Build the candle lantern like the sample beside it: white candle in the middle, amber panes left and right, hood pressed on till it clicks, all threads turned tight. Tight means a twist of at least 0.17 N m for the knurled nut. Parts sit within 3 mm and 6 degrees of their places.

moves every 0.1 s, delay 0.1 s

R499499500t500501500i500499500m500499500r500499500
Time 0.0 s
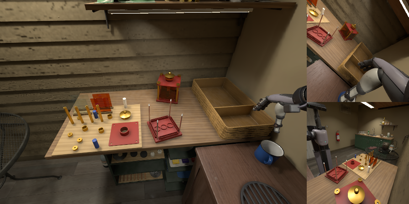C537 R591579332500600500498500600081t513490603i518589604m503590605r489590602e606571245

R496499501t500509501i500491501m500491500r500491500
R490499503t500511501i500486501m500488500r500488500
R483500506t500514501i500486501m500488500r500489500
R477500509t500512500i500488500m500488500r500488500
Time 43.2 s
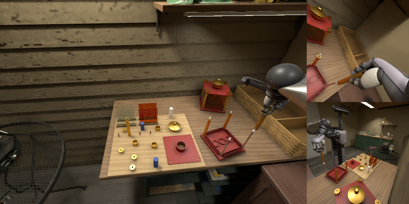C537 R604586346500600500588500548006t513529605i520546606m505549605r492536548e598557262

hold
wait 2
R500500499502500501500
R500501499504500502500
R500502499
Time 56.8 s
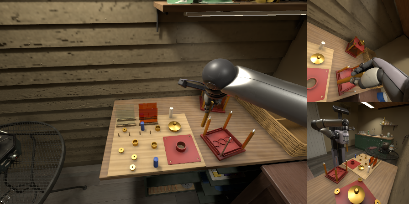C537 R550579344500600500562500579004t512530605i520544605m505550606r492536548e588546271

R560490482499516499500
R548503486499513499500
R531520490500509500500
R515529495
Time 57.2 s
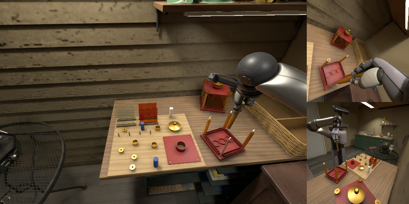C537 R571575338500600500575500566004t512530605i520544605m505550606r492536548e596550262

R504528498
R500518500t499508497i500499500
R499510500
R499505499
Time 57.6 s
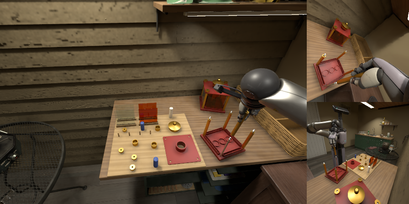C537 R575584336500600500578500563004t512530605i520544606m505550606r492536548e599555259

R499503499
hold
hold
hold
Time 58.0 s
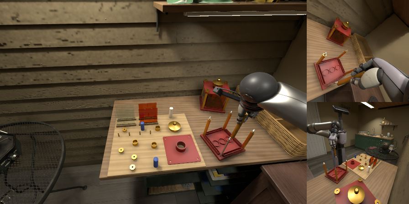C537 R575586336500600500578500563004t512530605i520544606m505550606r492536548e599556259

R499500500
R498501500502500500500
R498502501503500500500
R498503500503500500500
R499503500
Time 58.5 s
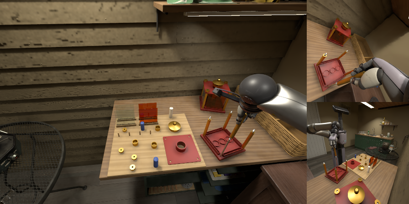C537 R575586337500600502578499563004t512530605i520544606m505550606r492536548e599556259

R499504500
R499504500
hold
hold
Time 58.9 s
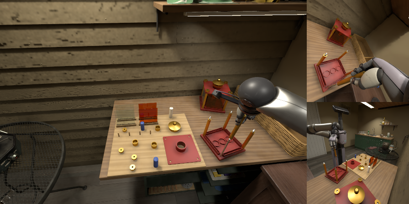C537 R575588337500600503578498563004t512530605i520544606m505550606r492536548e600557259

hold
hold
R499505499
R499512499
R499522499
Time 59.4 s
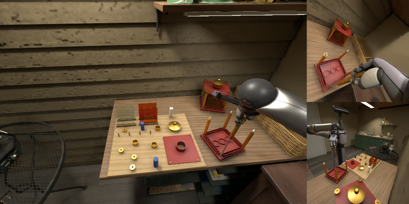C537 R575590337500600503578498563004t512530605i520544606m505550606r492536548e600558259

R499530500
R499536500
R498539500501500500500
R499540499
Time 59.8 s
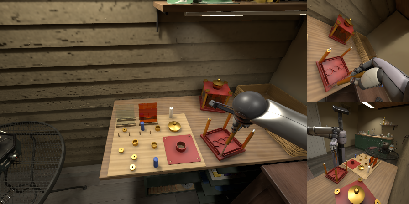C537 R575601337500600503578498563004t512530605i520544606m505550606r492536548e601561259

R500540499
R500540499
R500539499t498509497
R500532499
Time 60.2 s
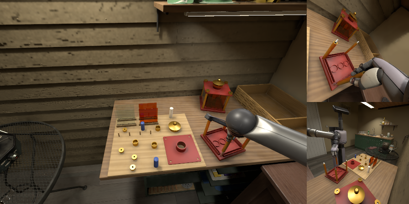C537 R575614337500600504578498563005t512529605i520544606m505549605r492536548e602564259

R500524499
R500515499
R500509499
hold
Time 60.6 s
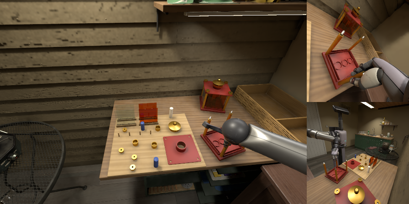C537 R575621337500600504578498563005t512530605i520544606m505549605r492536548e602566260

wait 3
Rt499504499m500497499
Rt500499500i500499500m500499500
Rt500498500i500502500m500502500
Rt500498500i500503500m500503500
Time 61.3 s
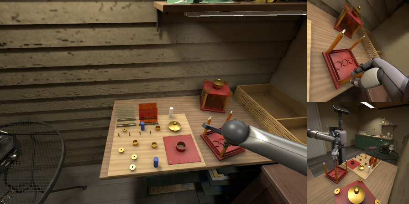C537 R575621337500600504578498563007t513528605i520544606m505550606r492536548e602566260

R500498499t499497500i500505500m500504500
Rt500493500i501512500m500508500r500499502
Rt500491499i499515499r500499504
R499499500t500495499i499510499r500499505
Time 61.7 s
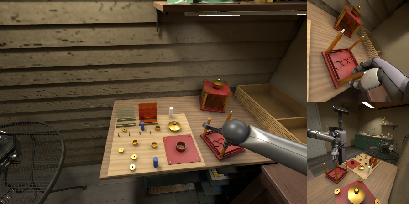C537 R575621336500600504578498563022t513521605i520555606m505557606r492535550e602566260

Rt500499500i499503500r500499504
Rt500501500i500499500m501500500r500499503
hold
hold
Rr500500501
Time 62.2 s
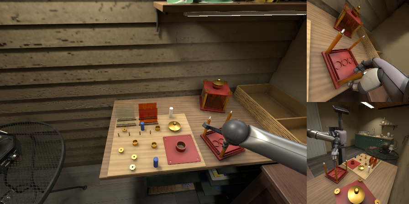C537 R575621337500600504578498563025t513520604i520558605m506558606r492533555e602566260

R498500500
hold
hold
R499499500
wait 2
R499495500
R499489500
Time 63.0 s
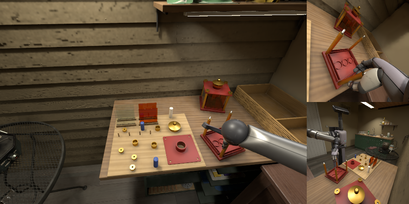C537 R575621337500600504578498563025t513520604i520558605m506558606r492534556e601565260

R499479500
R499470500e501499497
R499463500e501496496
R499463499
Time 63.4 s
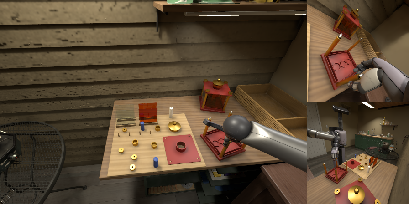C537 R575616337500600504578498563025t513520604i520558605m506558606r492534556e602565259

R500469499
R499478499
R499488500
R499494500
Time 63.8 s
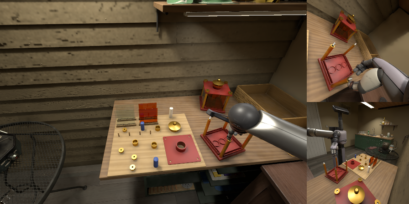C537 R575605337500600504578498563025t513520604i520558605m506558606r492534556e601563258

hold
hold
hold
hold
Re498489498
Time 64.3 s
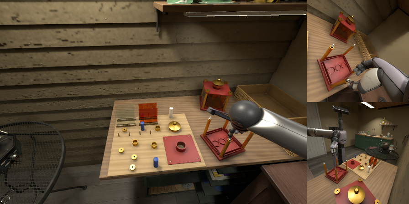C537 R575604337500600504578498563025t513520604i520558605m506558606r492534556e601562258

Re495479497
R498499500e492470496
Re490467495
Re487465495
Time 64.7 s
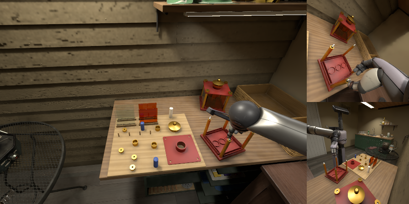C537 R574604337500600504578498563025t513520604i520558605m506558606r492534556e600557258

Re484462495
Re479459496
Re474456497
Re468455498
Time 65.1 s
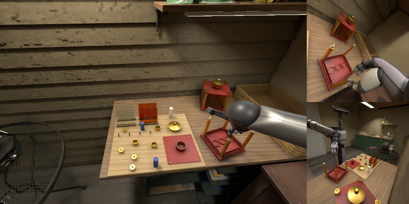C537 R574604337500600504578498563025t513520604i520558605m506558606r492534556e593541256

R499499499e463455499
Re458457500
Re454460502
Re450465504
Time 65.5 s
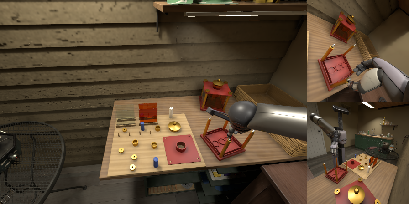C537 R575604337500600504578498563025t513520604i520558605m506558606r492534556e579526257

R499500500e448469506
Re446474508
R500500499499500500500e445479509
Re446485510
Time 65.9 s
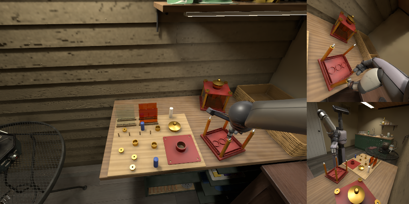C537 R575604337500600504578498562025t513520604i520558605m506558606r492534556e566518258

Re448490510
R499499500501499500500e455494509
R499498500502493499500e469496504
R499498500502486498500
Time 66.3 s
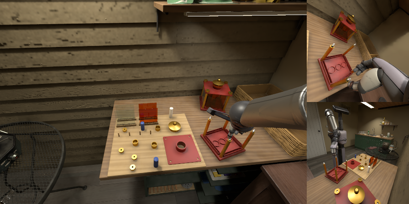C537 R575604337500600504578498563025t513520604i520558605m506558606r492534556e549514262

R499498499503482497500
R499498499503480497500
R498499499504480497500
R498499499503480497500
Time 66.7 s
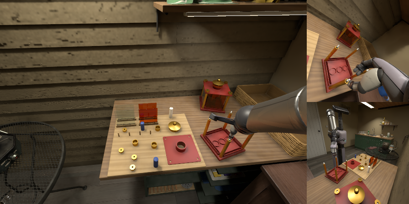C537 R575604337502600508563493577025t513520604i520558605m506558606r492534556e544513261

R498499498502480498500
R498499498501480499500
R499499499501480500500e489505509
R500499499501480500500e495504509
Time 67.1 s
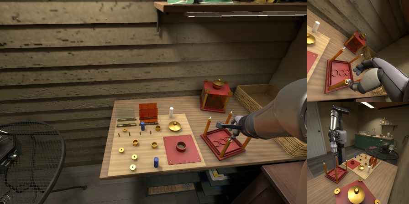C537 R575604337501599511541490591025t513520604i520558605m506558606r492534556e534514264

R500499500501480500500
R499499499500480500500
R499499499500480500500
R500499499500480501500
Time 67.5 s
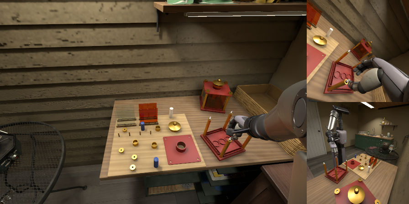C537 R575604337499599511518489598025t513520604i520558605m506558606r492534556e537515266

R500499500500481501500
R500499500500481500500
R499500500500480500500e515504504
R499500500500477500500
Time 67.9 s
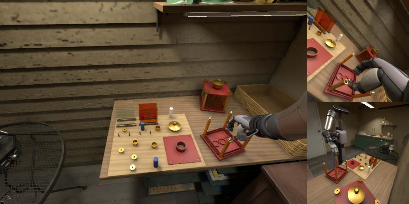C537 R575604337496599511498489599025t513520604i520558605m506558606r492534556e542515266

R499500500498466499500
R499500501496454499500e526515519
R499501500494445497500
R500501500494445497500
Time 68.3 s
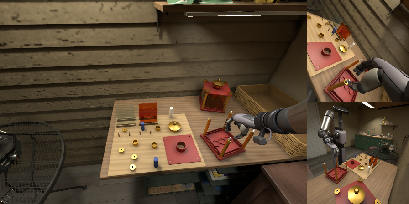C537 R575604337494600506458492590025t513520604i520558605m506558606r492534556e549518269

R500501499496461497500
hold
hold
R498498499500499500500
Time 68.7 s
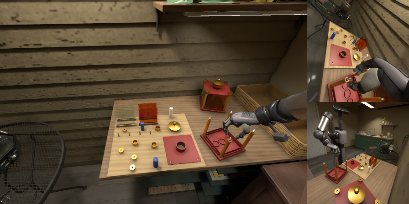C537 R575604337496600499424498565025t513520604i520558605m506558606r492534556e556524275

hold
Rt500499500i500501500m500501500
R496498500t500492500i500508500m500508500
R492494500
R479494503e485495499
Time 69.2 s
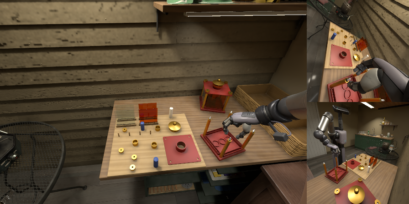C537 R574604337496600499424498565033t513517605i520562605m506562606r492534556e555523275

R464498506500501499500e476494500
R448507509500502499500e470495502
R439515510500502499500e468496503
R435522511500502499500e469500506
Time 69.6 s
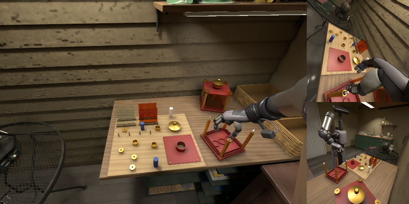C537 R562604339497600499425498566041t512513604i520566605m506566606r492534556e546521276

R435526510500502499500e471503508
R435529511e473506510
R435529510501502499500e474508511
R436530510e474511512
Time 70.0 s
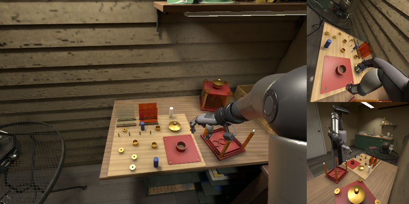C537 R541613343498600499426499567041t513513604i520566605m506566606r492534556e537523279

R436529511501502499500e473513513
R436530510e473516514
R436529511500502499500
R438530510e481519515
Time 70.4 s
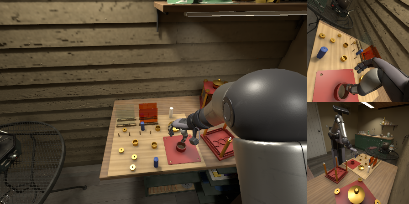C537 R522622347499600499427500569041t513513604i520566605m506566606r492534556e530527282

R442529510501502499500e487520516
R455525507
R472520504501501500500
R486514501
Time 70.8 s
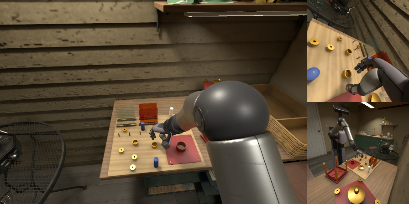C537 R503632351500600500429501570041t513513604i520566605m506566606r492534556e524533287

R495509500
hold
hold
hold
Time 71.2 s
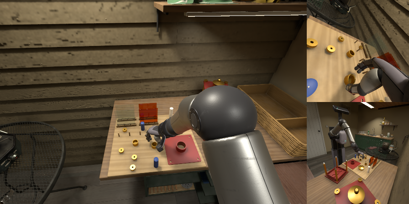C537 R500636351500600500429500570041t513513604i520566605m506566606r492534556e524536290

hold
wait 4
R500504499
R500508500
R500512500
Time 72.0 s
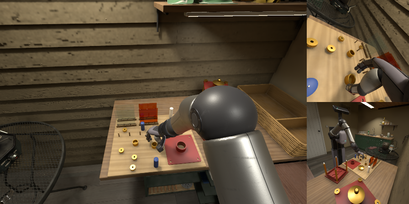C537 R500637351500600500429500571041t513513604i520566605m506566606r492534556e524536290

R499511501t500505500i500496500m500495500
R499509500t500506500i500495500
R499505500m500494500
R500503499t500504500i500495500m500494500
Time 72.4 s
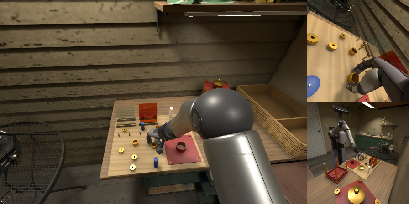C537 R500641352500600500429500570032t513517604i520562605m506561606r492534556e526539292

Rt500504500i500496500m500494500
Rt500504500i500496500m500494500
Rt500504500i500496500m500494500
Rt500499500i500496500m500500499
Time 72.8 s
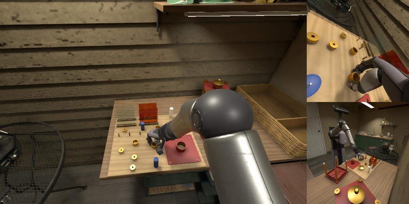C537 R500641352500600500429500570024t513520605i520557605m506556606r492534556e526539292

Ri500496500
Ri500496500
Ri500495500
Rt500505499i500499500m499499500
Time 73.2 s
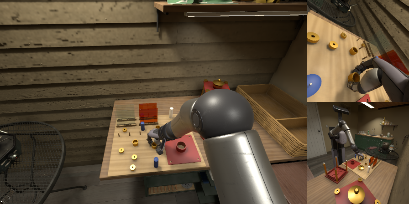C537 R500641351500600500429500570024t513518605i520553605m506557605r492534556e526539292

Rt501510498i500499499m499497499r500500498
Rt501511498i499499499m500496499
Ri499496499r500500497
Rt501509498i499494498m500495498
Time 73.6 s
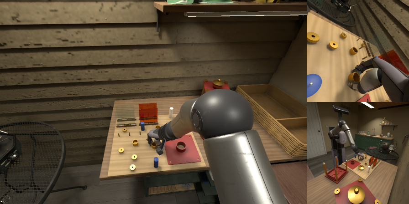C537 R500641351500600500429500570022t513521604i520554605m505556605r492534554e526539292

Rt501511498m500494498r500500498
Rt501512497i499494498r500500498
Rr500500498
Rr500500498
R500494500r500500498
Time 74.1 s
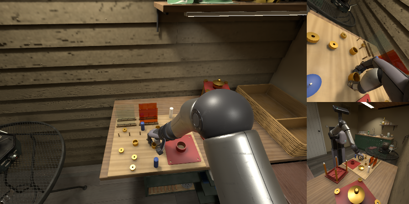C537 R500642351500600500429500570021t513521604i520553605m506556605r492534551e526539292

R502487500
R512477500500501500500r500501498
R524470501500502500500
R538466502500503500500e509480485
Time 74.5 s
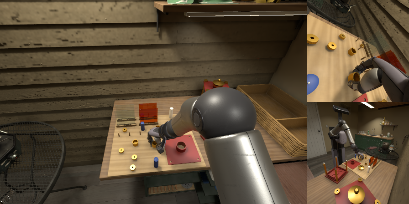C537 R501638352500600500429500571021t513521604i520553605m506556605r492534549e526537291

R549467502500504500500e513481486
R556468503500504500500t501513497i499493498m499493498r500501499e516483487
R558469503500504500500t501515496e518486489
R559469503500504500500t501517495i499492497m499492497e518488491
